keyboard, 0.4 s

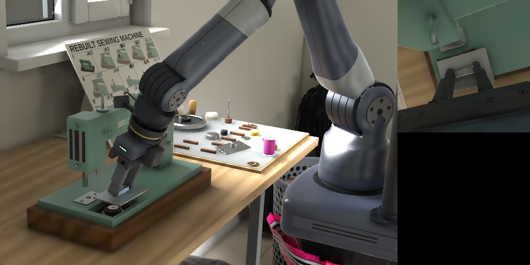R -129 461 1138, -35 91 20, 48 -1 88, 35. Base. Camera 558, 1 29 96, 100 -4 0

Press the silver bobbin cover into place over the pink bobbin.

> a11 f5 s4 q1 x35
